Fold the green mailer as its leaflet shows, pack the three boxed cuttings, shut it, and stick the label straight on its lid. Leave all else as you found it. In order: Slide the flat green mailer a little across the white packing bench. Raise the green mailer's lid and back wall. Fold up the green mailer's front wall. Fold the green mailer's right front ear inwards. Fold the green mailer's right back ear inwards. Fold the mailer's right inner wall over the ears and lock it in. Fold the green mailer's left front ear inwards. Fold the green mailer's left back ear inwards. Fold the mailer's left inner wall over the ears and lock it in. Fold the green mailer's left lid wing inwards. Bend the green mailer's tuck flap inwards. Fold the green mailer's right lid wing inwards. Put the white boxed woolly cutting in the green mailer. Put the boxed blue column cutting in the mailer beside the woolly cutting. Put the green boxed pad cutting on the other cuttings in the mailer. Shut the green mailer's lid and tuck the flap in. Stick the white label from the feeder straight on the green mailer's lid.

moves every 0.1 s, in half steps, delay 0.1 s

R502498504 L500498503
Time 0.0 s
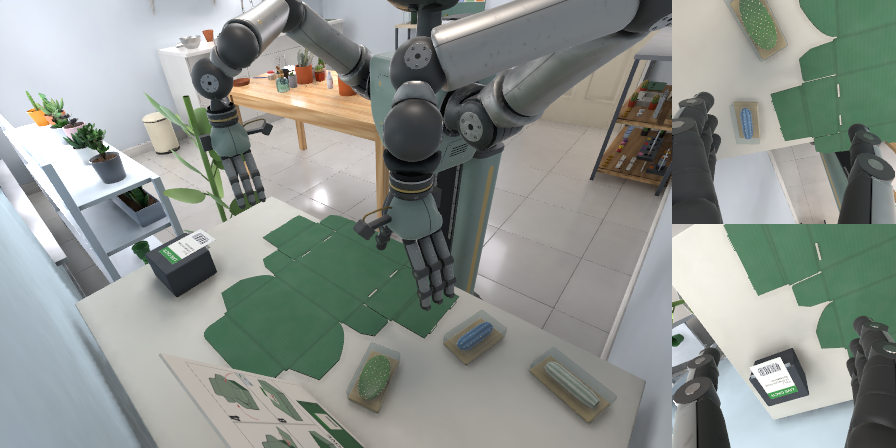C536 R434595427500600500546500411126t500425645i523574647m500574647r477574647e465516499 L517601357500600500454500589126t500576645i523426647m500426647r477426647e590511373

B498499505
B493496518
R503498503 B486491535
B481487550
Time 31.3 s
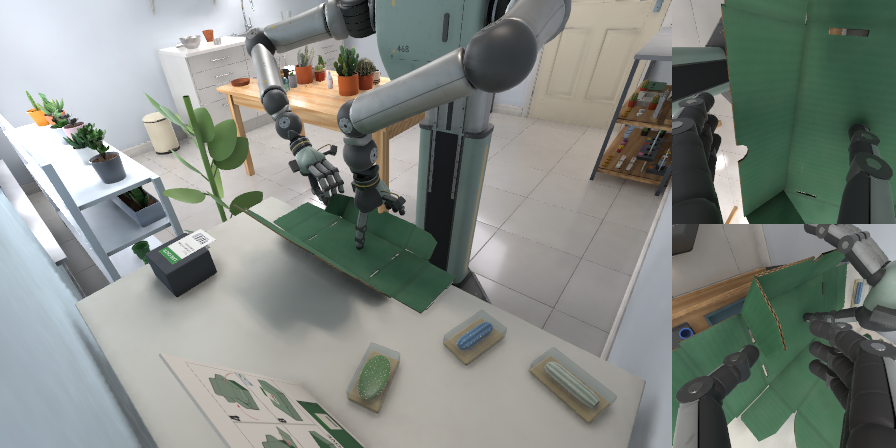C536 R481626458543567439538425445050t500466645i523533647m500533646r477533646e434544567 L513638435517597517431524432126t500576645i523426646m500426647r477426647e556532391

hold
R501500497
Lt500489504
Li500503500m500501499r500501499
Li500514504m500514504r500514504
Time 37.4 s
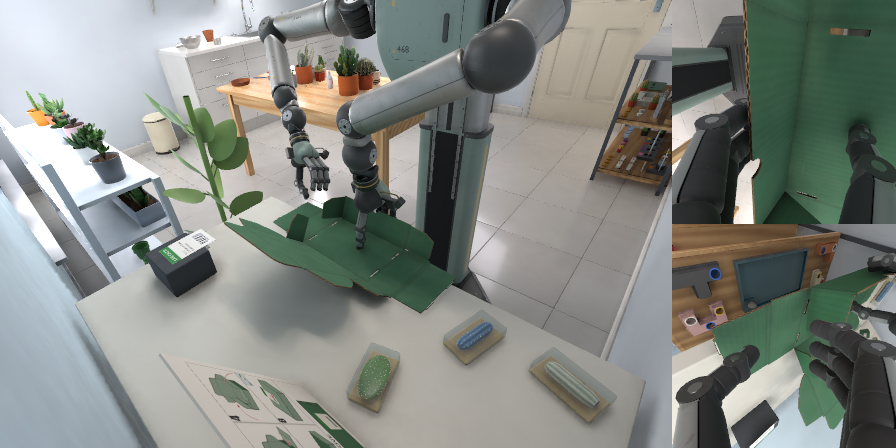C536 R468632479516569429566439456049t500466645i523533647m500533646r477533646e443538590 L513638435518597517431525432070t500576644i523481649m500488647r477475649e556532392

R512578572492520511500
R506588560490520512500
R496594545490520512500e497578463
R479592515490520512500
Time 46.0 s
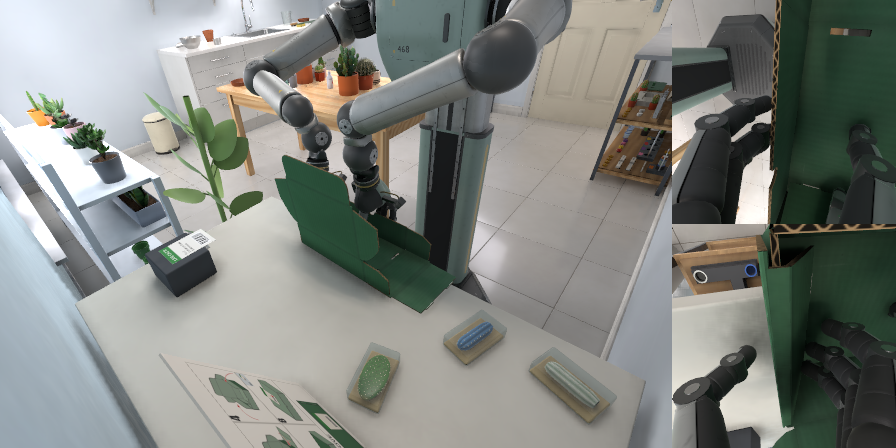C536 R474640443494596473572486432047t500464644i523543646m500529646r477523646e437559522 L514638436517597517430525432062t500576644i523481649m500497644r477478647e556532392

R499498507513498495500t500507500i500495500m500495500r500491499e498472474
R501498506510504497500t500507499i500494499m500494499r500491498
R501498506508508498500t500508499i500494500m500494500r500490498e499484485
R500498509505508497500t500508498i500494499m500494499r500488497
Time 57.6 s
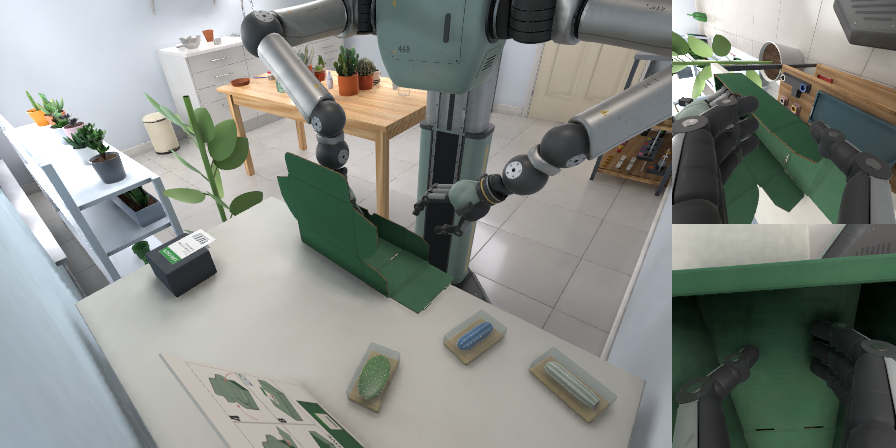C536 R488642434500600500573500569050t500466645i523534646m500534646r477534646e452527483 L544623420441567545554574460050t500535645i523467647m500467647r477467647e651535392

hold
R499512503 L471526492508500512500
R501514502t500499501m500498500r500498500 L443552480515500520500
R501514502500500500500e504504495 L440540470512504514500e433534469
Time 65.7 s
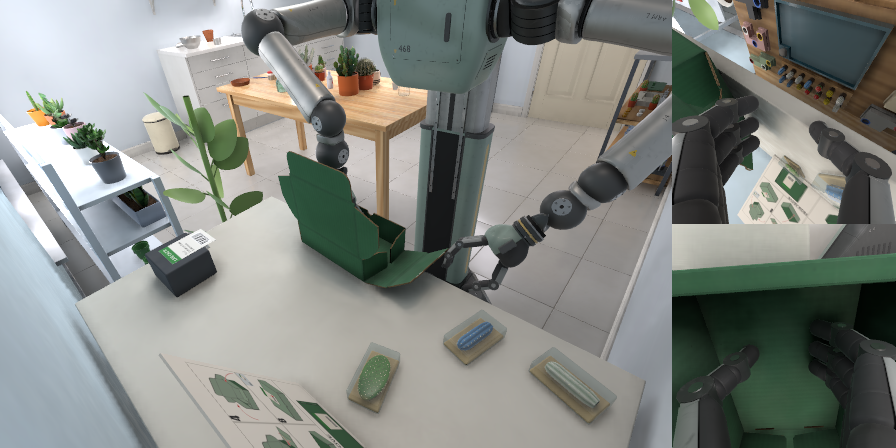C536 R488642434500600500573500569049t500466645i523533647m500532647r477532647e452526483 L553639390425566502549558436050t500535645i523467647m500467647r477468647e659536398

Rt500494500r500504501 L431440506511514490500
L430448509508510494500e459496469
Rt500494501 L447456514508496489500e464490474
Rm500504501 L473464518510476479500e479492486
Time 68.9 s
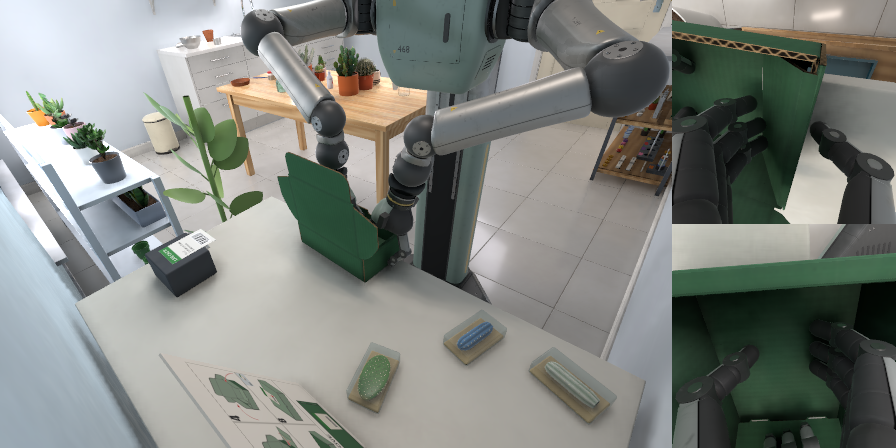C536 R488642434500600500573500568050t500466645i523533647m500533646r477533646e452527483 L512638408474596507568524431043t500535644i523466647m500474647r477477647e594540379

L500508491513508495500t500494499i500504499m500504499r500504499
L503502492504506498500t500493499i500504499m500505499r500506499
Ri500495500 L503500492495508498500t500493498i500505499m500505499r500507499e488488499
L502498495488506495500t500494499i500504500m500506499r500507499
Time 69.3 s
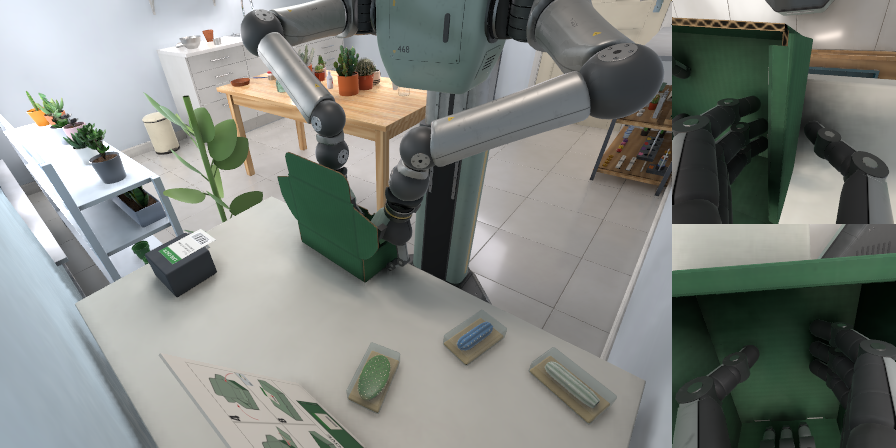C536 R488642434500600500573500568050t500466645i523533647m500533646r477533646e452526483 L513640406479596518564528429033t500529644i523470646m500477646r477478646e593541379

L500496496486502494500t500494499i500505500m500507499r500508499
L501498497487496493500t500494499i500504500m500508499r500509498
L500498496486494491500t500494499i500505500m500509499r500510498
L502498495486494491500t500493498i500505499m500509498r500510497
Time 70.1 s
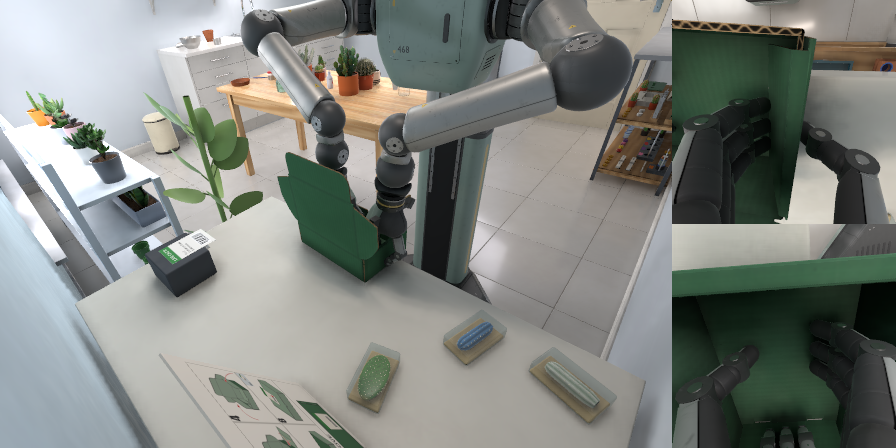C536 R488642434500600500573500568050t500466645i523533646m500533646r477533647e452527483 L513640406488599502567509426021t500519643i523479645m500481647r477482647e582537381

Lt500490497r500514496
Rt500495501 L503500492t500489496m500512496r500514495
Ri500494501r500505502 Li500504499m500513496r500515495
Lt500488495
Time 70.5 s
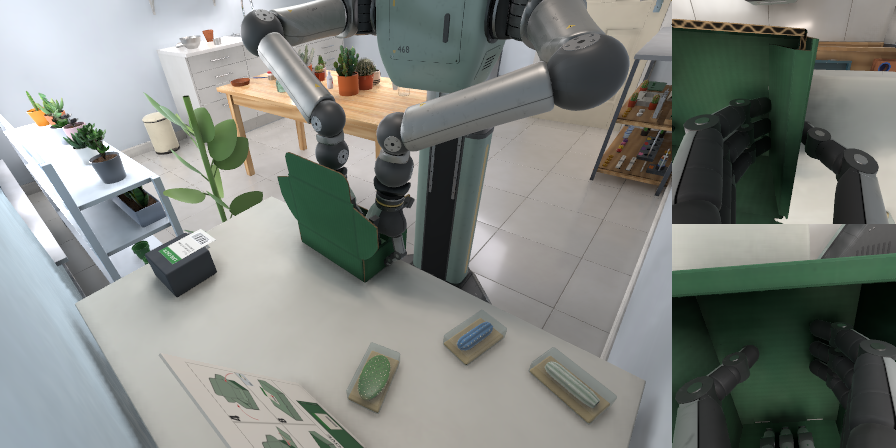C536 R488642434500600500573500568050t500466645i523533646m500533646r477533647e452527483 L513639406489599501567508426020t500519643i523480645m500481647r477482647e582537381

L504500491505498504500t500487495i500505499m500514496
R500522504m500504501 L507500487516498514500t500487494r500516494
Ri500495500m500503501 L507498487517498516500t500486494i500505499m500514495
Rm500502501 L505498488509498509500t500486494i500506498m500515494r500517493
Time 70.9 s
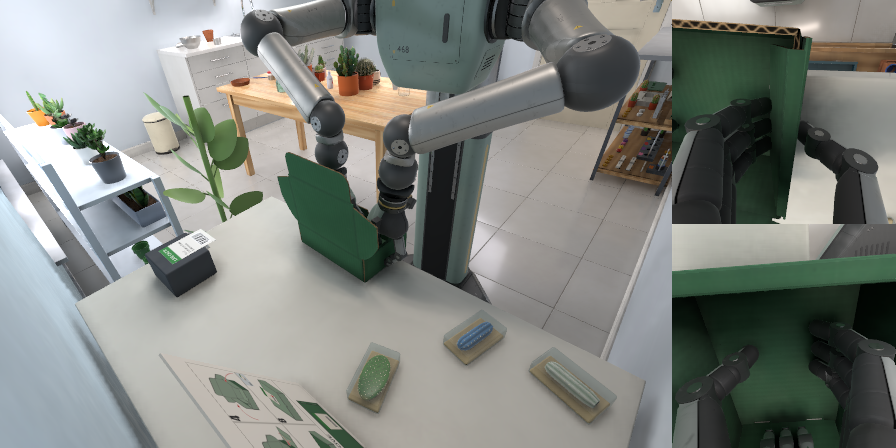C536 R488642434501600500573499568052t500465645i523533647m500535647r477533647e452527483 L513639406484598507566516427018t500518643i523480645m500482647r477482647e588538380

L501498493502498504500t500485494i500508498m500517494r500520493
Ri500496500m500501501r500506501
Rt500496501 Lm500515495
Rm500501500 Lt500486494
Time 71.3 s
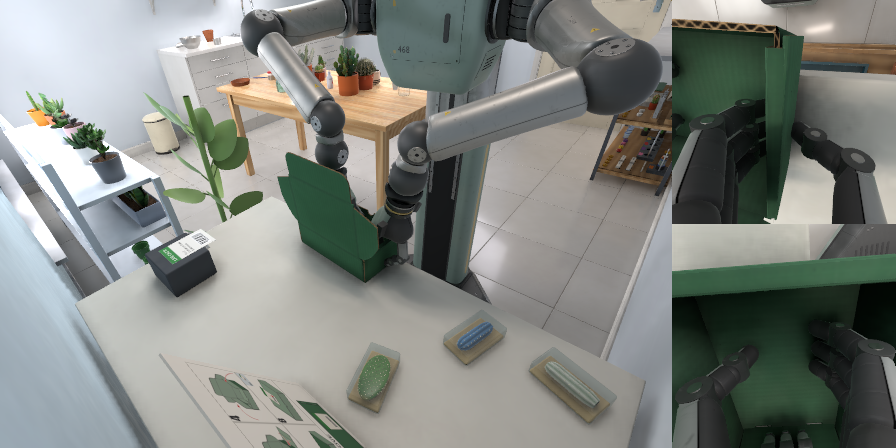C536 R488642434501600500573499568052t500465645i523532647m500535647r477533647e452527483 L513640405480597511566522428009t500514641i523486644m500487646r477488646e592539379

Ri500497500m500500501r500506500 Lt500486494i500504499m500510497r500513495
Rm500500501 L497494499t500486494i500504499m500509497
Rm500499500 L499494498505498506500r500513495
L500496496517498516500t500485494m500510496
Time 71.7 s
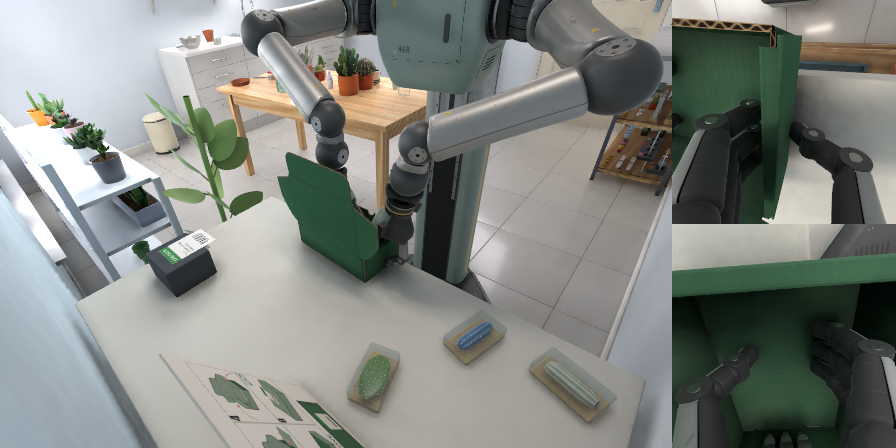C536 R488642434501600500573499568052t500465645i523532647m500535647r477535647e452527483 L514640405480597511566521428004t500513642i523489643m500491646r477491646e592539379

Rt500497501r500502500 L502494495518498518500i500503499
Ri500498499m500499500r500501500 L501494497510500511500
Rm500498500 L499494498i500505498m500512495r500516493
Ri500499500r500500501
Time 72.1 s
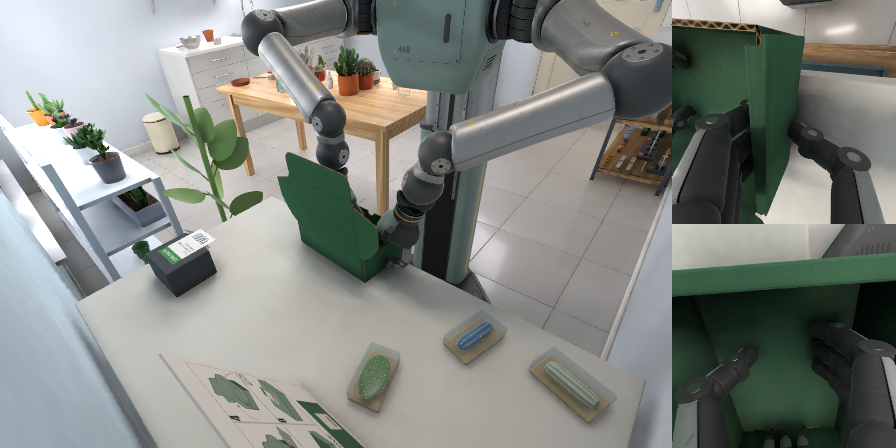C536 R488642434500600500573500568052t500465645i523532646m500535647r477536646e452527483 L514640404471594520563535431003t500512642i523489644m500490646r477490647e601541379

Rt500501500m500498500r500499500
Rt500505499m500497500r500497500
hold
L497498499496498497500
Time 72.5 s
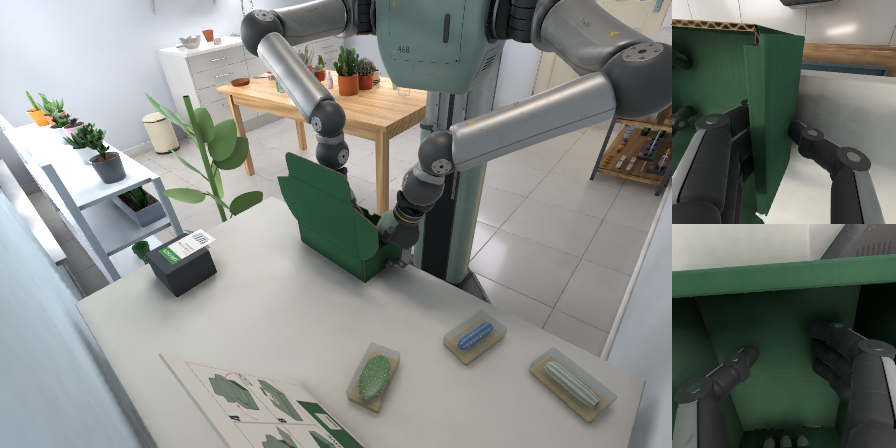C536 R488642434500600500573500568052t500465644i523531646m500535646r477537646e452527483 L514640404471593520563535430003t500512642i523489644m500490647r477491647e601541379

Rt500505500i500499500m500496500r500496500 L497504499488498490500
Rt500506500 L498508501483498484500
L496514502482498482500
L498520501482500482500e437494508
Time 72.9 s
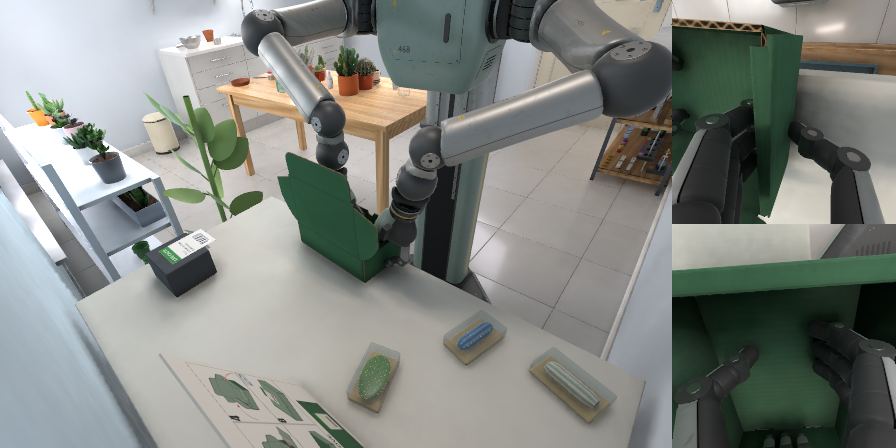C536 R488642434500600500573500569052t500466644i523531646m500535646r477537646e452527483 L514640404477596514565526429003t500512642i523489644m500490646r477491647e595540379

L498524501482500482500
L498526501486498485500i500504499m500512495r500514494
hold
L501524497
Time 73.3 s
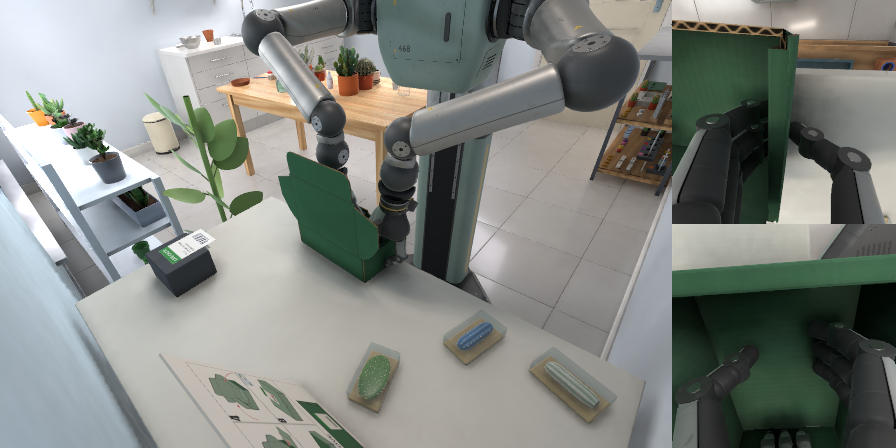C536 R488642434500600499573500569052t500466644i523530646m500535646r477536646e452527483 L513641405487599501567510426003t500511641i523490643m500491646r477491646e584538380

Rt500505499
Rr500497500
L500516500t500493497i500502499m500506498r500507497
Rt500504500 L500504500t500501500i500501500m500501500r500501500
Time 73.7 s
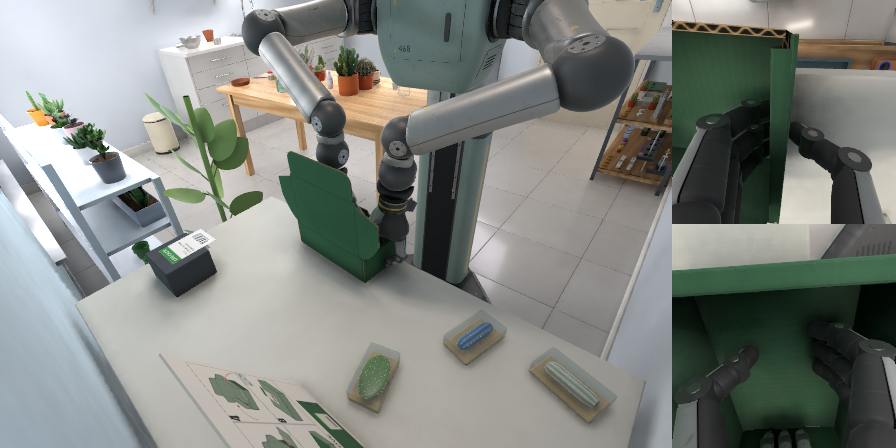C536 R488642434500600500573500569051t500466644i523530646m500535646r477536646e452527483 L513641404488599501567509426003t500511641i523489644m500491646r477491647e583538380

Rt500505500 L500496500i500499500m500499500r500499500
L500492500499500498500
L500478500498500496500t500500499i500499500
L501458502499500494500t500501500i500499500m500499500r500500499
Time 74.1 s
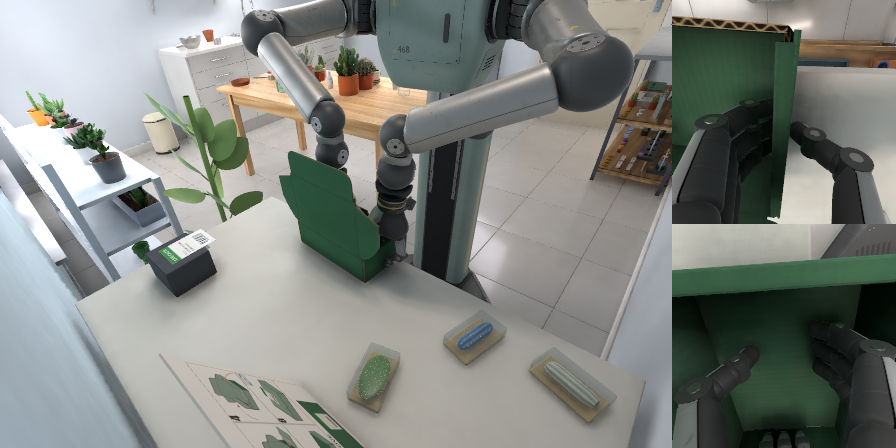C536 R488642434501600500573500569051t500467644i523531646m500536646r477536646e452527483 L513639404489599501567508426007t500513642i523488644m500488647r477489647e583538380

L501444502500500491500t500505500i500495500m500495499r500496499
L503440496499500489500t500509502i500493501m500490499r500491499
L509446491499498489500t500508503i500493502m500492500r500489500e485454501
Rt500504500 L516456483499498489500r500494500e491446500
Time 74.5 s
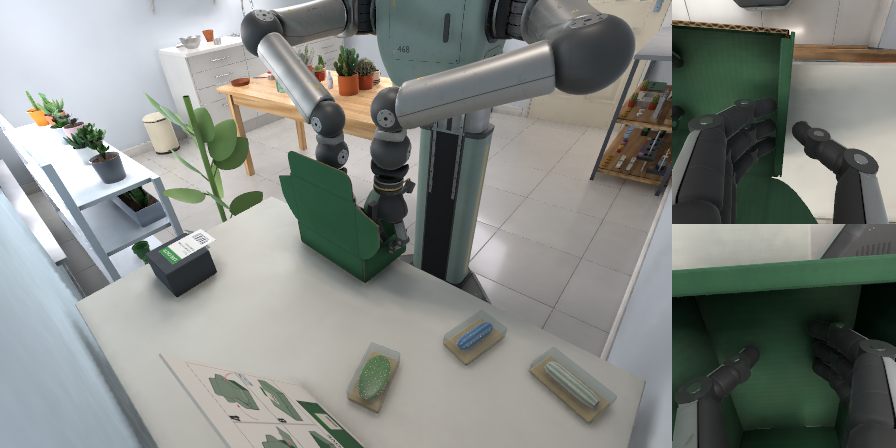C536 R488642434500600500573500569051t500467644i523531646m500536646r477536646e452527483 L514627404495600500568503427019t500519642i523483645m500482646r477483646e581531380

L516476483500500491500e496460500
L509504491t500501501
L501520497
L498520501
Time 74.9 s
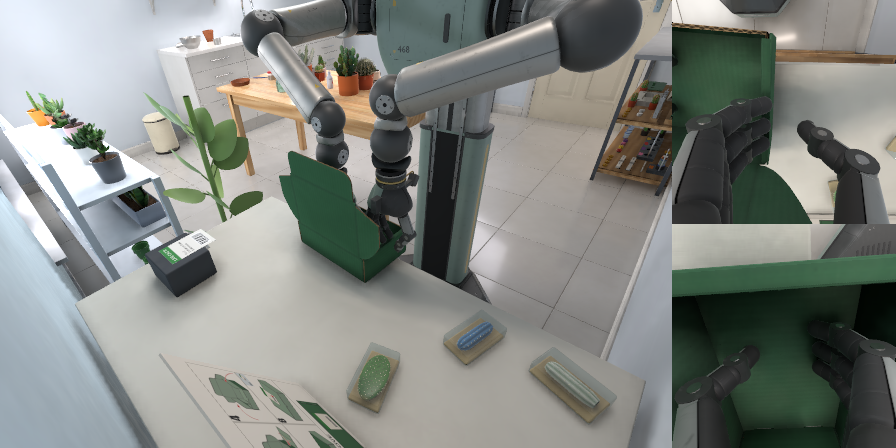C536 R488642434500600500573500569051t500466644i523531646m500536646r477536646e452527483 L517624401500600500568500427025t500523645i523480646m500479646r477479646e580524380

L500516500
L502516499499500498500i500498501r500499501
L502516499i500497502m500497502r500498502
Li500496502r500497502
hold
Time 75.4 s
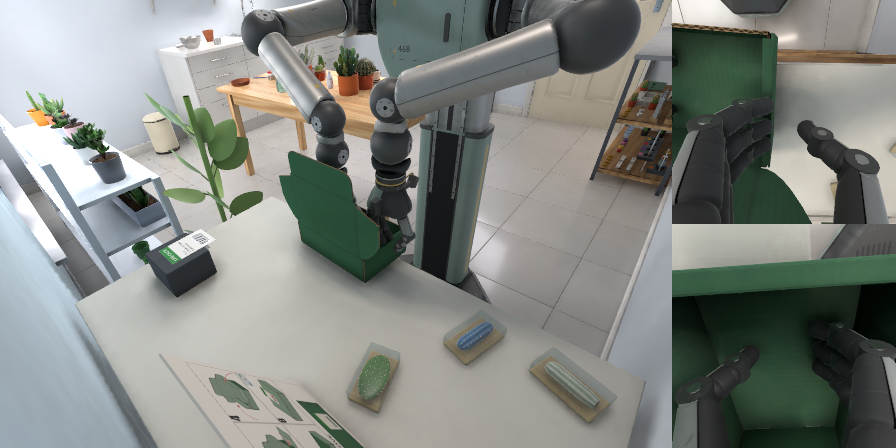C536 R488642434500600500573500569051t500466644i523531646m500535646r477536646e452527483 L516625401499600501568501427023t500523645i523482645m500481645r477481645e580525380

L500500500t500504500i500490502m500491502r500491502
R498516505 L496472505t500508500i500485502m500486502r500486502e490472503
L502452504498506510500t500511500i500482501m500482501r500483501e525466496
Rt500503500 L522452495499520532500t500509500i500491500m500490500r500491500e603476481
R502516508i500499500 L536464483499528546500i500498499m500498499r500498499e658502479
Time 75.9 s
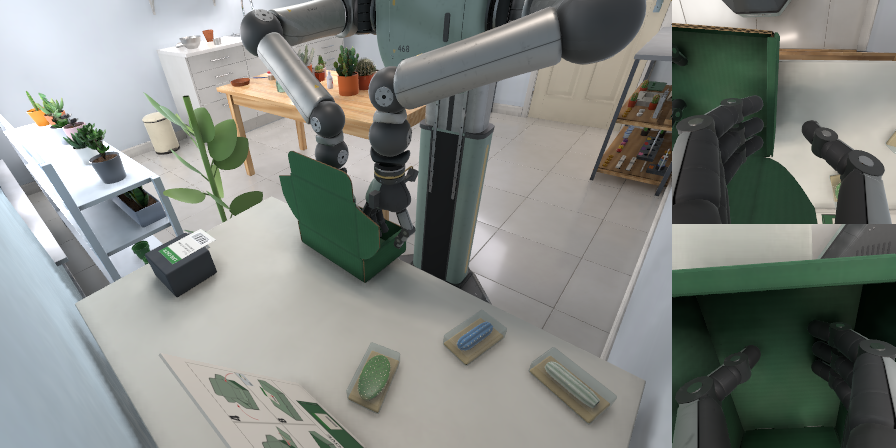C536 R488642434501600500573500569051t500467644i523532646m500536646r477535646e452526483 L516619401497600500567502426042t500529645i523468647m500469647r477469647e582520380

Rm500496500 L535472471501530551500i500502499e677518494
Rt500502501i500500501 L525484465501532551500
Rt500502501r500500501 L512488462502532551500i500501500
Rm500498501 L503496462501530549500
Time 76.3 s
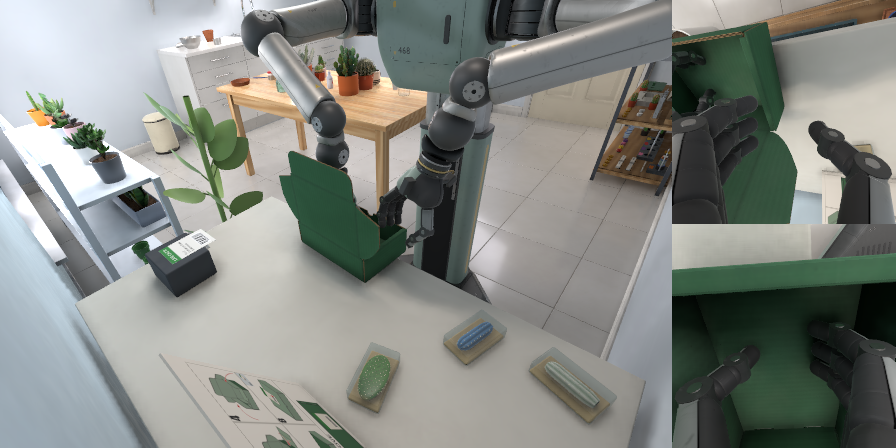C536 R488642434500600500573500569051t500467644i523531646m500535646r477534646e452527483 L522613396461592505543523413050t500534645i523466646m500466646r477467646e618523379

Rt500501500 L499502462500530552500
L493506465500530552500
Ri500501500 L488508468500530552500
Rt500500501 L472508476500528547500
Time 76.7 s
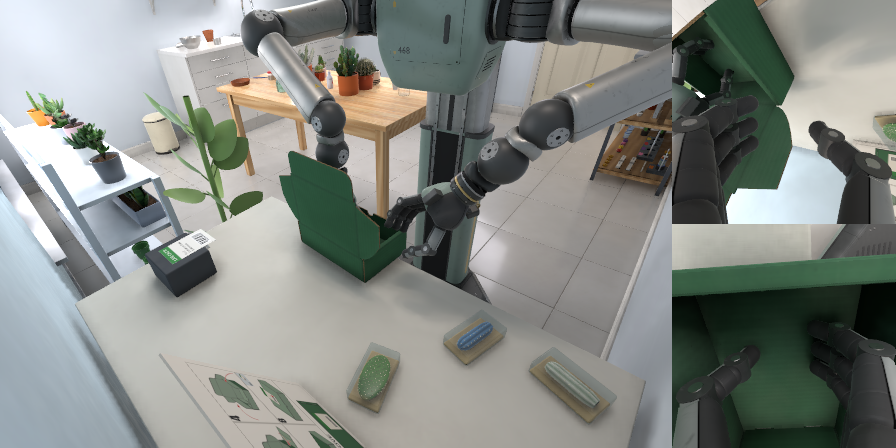C536 R488642434500600500573500569050t500467644i523531646m500534646r477533646e452527483 L522612388432571517511534406050t500534645i523467646m500466646r477467646e639531385

Ri500502500r500501500 L452510486500522536500
L434508512500512522500e443524480
L426504545e441516481
Rt500499500 L443502552499500503500
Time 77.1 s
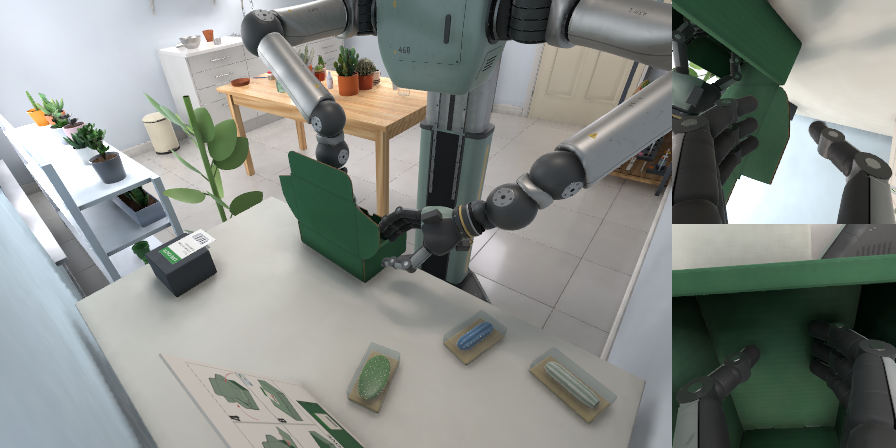C536 R488642434500600500573500569050t500467645i523531646m500535646r477534646e452527483 L512614385419551530486533407050t500534645i523467646m500466646r477467646e633537383

L474500529
Ri500501501
hold
Rt500501501i500501501
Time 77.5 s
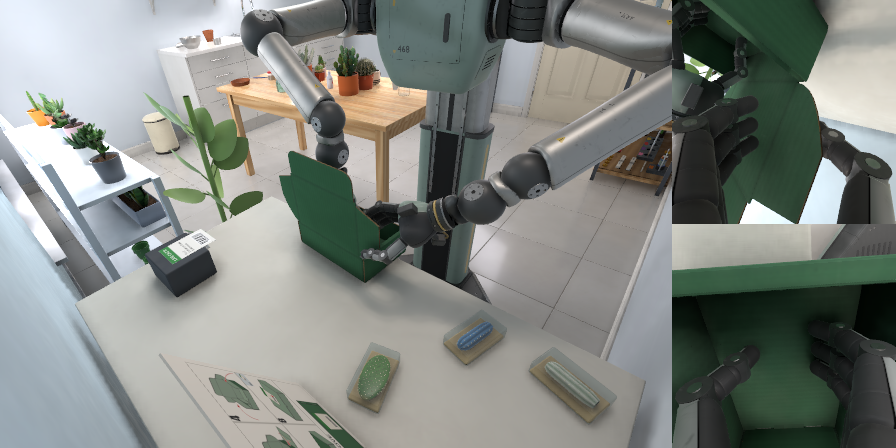C536 R488642434500600500573500569050t500467644i523531646m500534646r477534646e452526483 L505614392418550530486532406050t500534645i523467646m500466646r477467646e628538382

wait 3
L498500501
Rt500499500
hold
L499500503
L501500506
Rt500500501 L516506519
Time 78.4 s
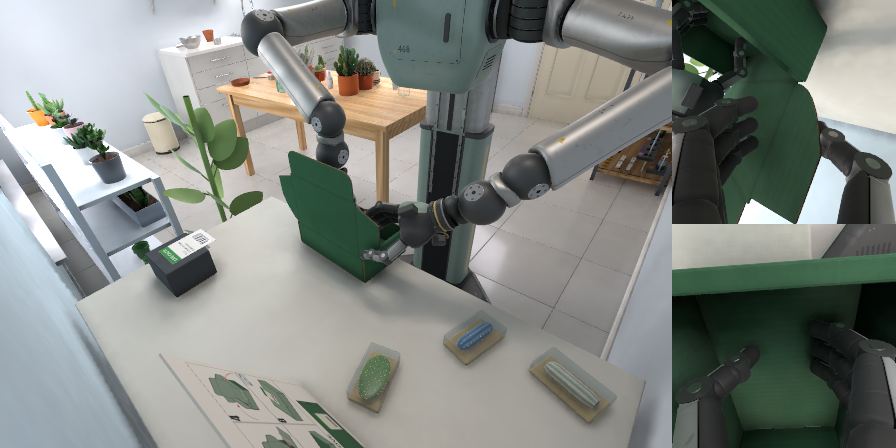C536 R488642434500600500573500569050t500467644i523531646m500535646r477534646e452526483 L505614392419550530486533406050t500534645i523467646m500466646r477467646e628538382

L533510533
L534508541
L526502543
L517492541
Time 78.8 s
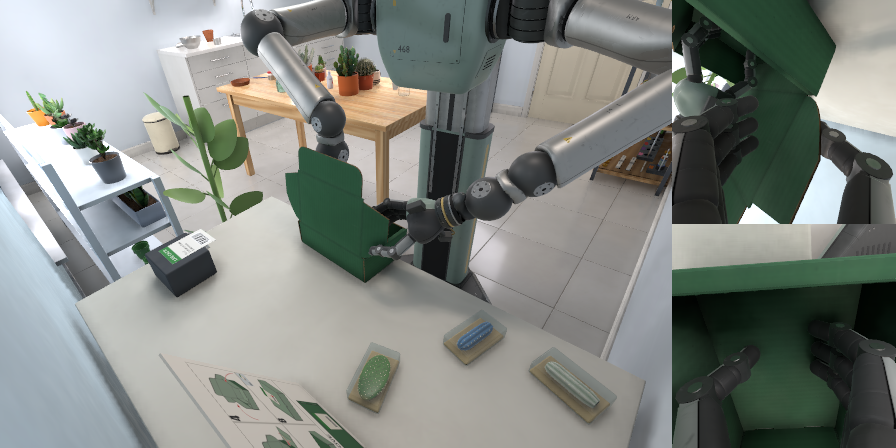C536 R488642434500600500573500569050t500467644i523531646m500535646r477534646e452526483 L510616397418550529486532406052t500536645i523467646m500466646r477467646e633539384

L509482540
L494472541t500494499
L481470541t500493499
L466480547t500492499
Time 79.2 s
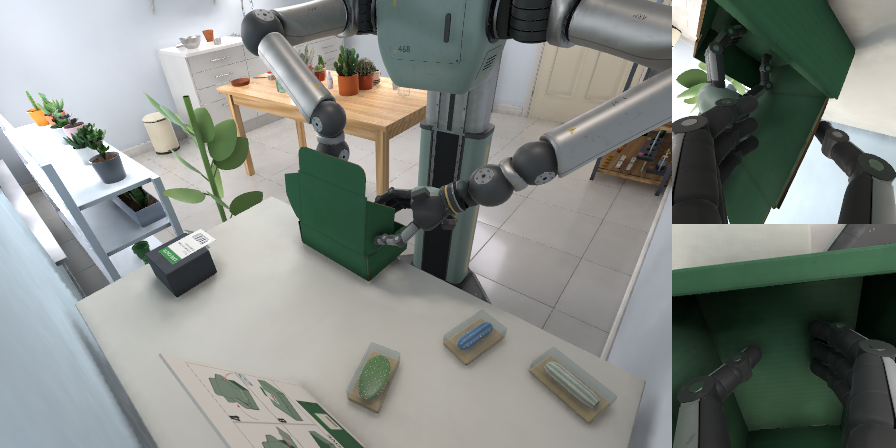C536 R488642434500600500572500569047t500468644i523532646m500533646r477534646e452526483 L512613404418550529487532406055t500540645i523467646m500466646r477467646e637538385

L455492548t500491499e452508484
Rt500498501 L445496537t500489499
R501516506 L441496517t500490499
L445496497
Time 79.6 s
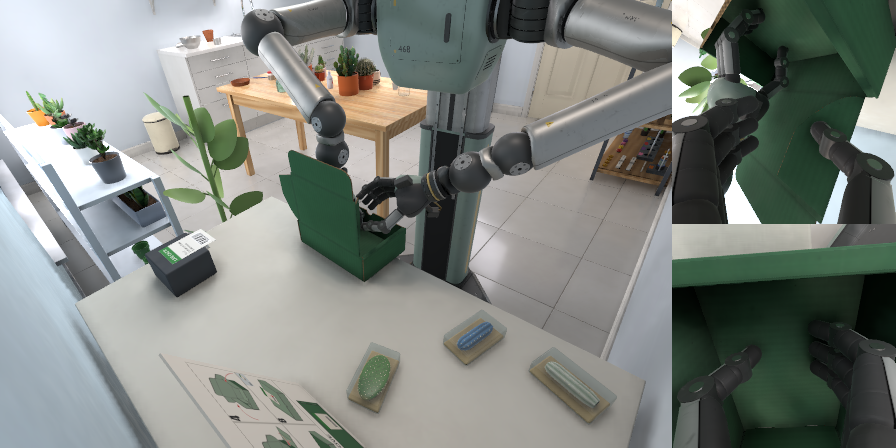C536 R488642434500600500573500569046t500468644i523531646m500532646r477534646e452526483 L504611412419550529487533406050t500535645i523467646m500466646r477467646e629539382

L452498486t500497500
L465498484t500500501
L477500487t500502501
L486500489t500504501
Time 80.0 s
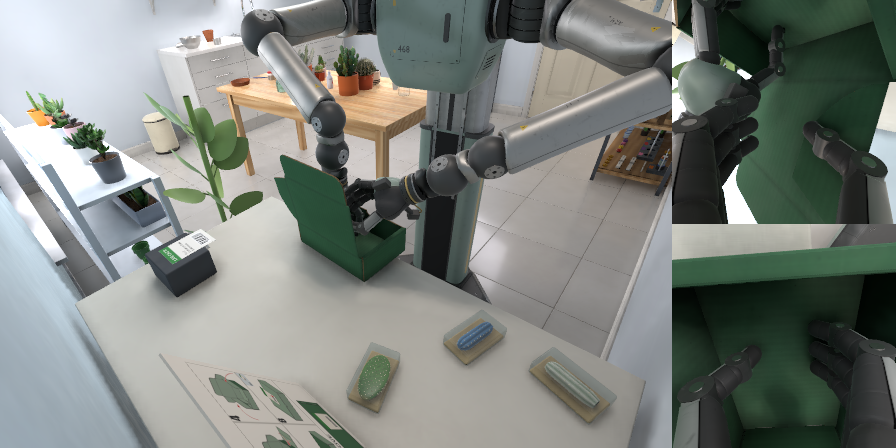C536 R488642434500600500573500569046t500468644i523531646m500532646r477534646e452526483 L495611410419550530486533407043t500528644i523467646m500466646r477467646e620540380

L491500496t500506501
L500498504t500507501
L511498512t500508501
L522500516t500508501
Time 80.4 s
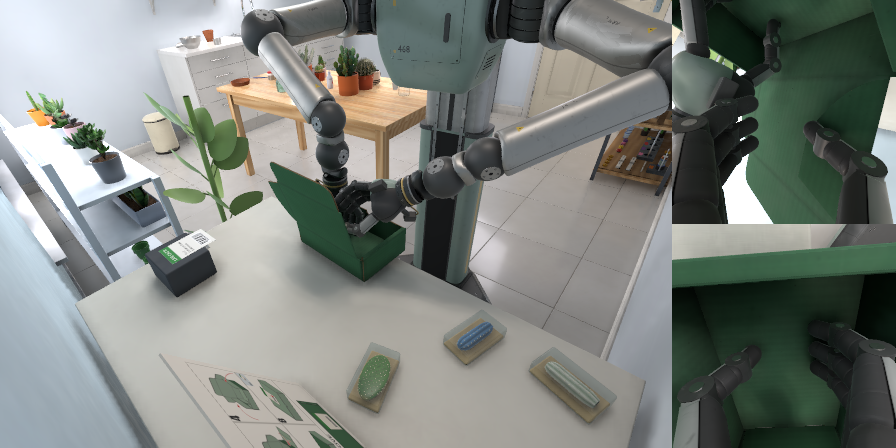C536 R488642434500600500573500569046t500468644i523531646m500532646r477534646e452526483 L493611410419550530486533407045t500530644i523467646m500466646r477467646e619540380

L530502518t500507501
L538502517t500506500
L541502510t500504500
L545502499e536486509
